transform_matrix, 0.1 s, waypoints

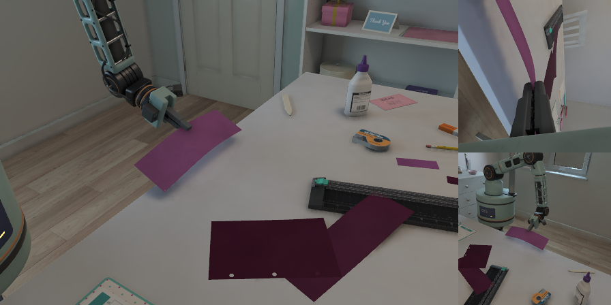R 371 424 78, 88 -21 -42, 41 -10 91, 1. Camera 728 -284 511, -30 79 -53, 94 34 -3
matrix: 0.226 0.413 0.882 0.371 0.974 -0.096 -0.205 0.424 0.000 0.906 -0.424 0.078; gripper: 0.001

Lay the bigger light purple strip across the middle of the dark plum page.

matrix: 0.120 0.436 0.892 0.414 0.993 -0.050 -0.109 0.385 -0.003 0.899 -0.438 0.088; gripper: 0.000
